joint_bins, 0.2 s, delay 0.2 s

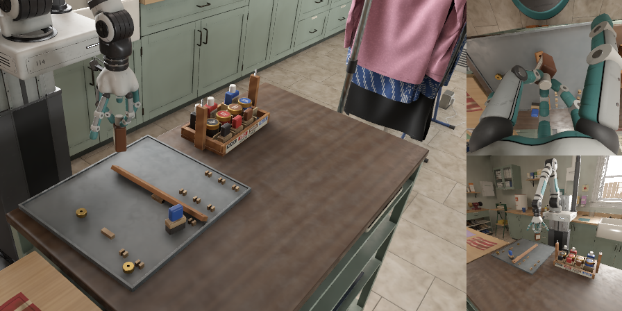R joints 2 12 136 -1 32 -29, 420 -12 1053, 0 -1 -100, 88 47 -1, 16, tips 0 -16 146, 99 -32 140, 10 14 147, -9 12 146, -98 -32 140. Torso joints 822. Base. Camera 1215 -725 1683, -43 70 -57, 82 57 9

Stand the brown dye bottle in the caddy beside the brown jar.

100 127 119 128 137 179 2 128 128 128 128 128 128 128 128 128 128 128 128 129 129 128 128 128 128 128
